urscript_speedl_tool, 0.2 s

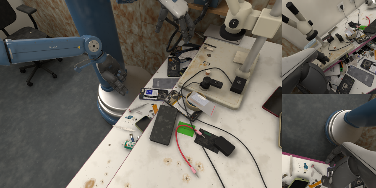R -149 708 546, 65 55 -52, -24 80 55, 45, tips 22 33 177, 34 99 178, 9 99 178, -14 57 94, -30 55 85. L 108 541 754, 0 100 0, -84 0 55, 136, tips 21 16 175, 34 -148 177, 9 -149 178, -14 -57 94, -30 -55 85. Camera 797, -7 80 59, 100 9 0

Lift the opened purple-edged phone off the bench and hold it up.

speedl(in_tool([-0.038, 0.063, 0.042, -0.01, -0.40, -0.52]), a=5) # right
rq_move(171) # right
set_thumb([0.000, 0.000, 0.000]) # right
set_index([0.000, 0.000, 0.000]) # right
set_middle([0.000, 0.000, 0.000]) # right
set_ring([0.000, 0.000, 0.000]) # right
set_little([0.000, 0.000, 0.000]) # right
speedl(in_tool([0.000, 0.000, 0.000, 0.00, 0.00, 0.00]), a=5) # left
rq_move(0) # left
set_thumb([0.000, 0.000, 0.000]) # left
set_index([0.000, 0.000, 0.000]) # left
set_middle([0.000, 0.000, 0.000]) # left
set_ring([0.000, 0.000, 0.000]) # left
set_little([0.000, 0.000, 0.000]) # left
